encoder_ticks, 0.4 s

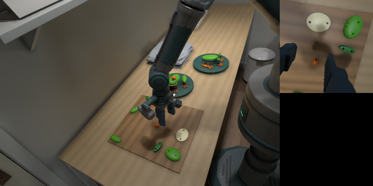R joints -22 39 113 7 25 35, 498 207 105, 3 7 -100, 33 94 7, 62. Torso joints 268. Base. Camera 302 673 748, 38 -65 -66, -92 -35 -18
1793,2488,3337,2130,2334,2451,62,268,0,0,2048

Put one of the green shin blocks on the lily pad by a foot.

1705,2573,3209,2120,2364,2576,62,268,0,0,2048
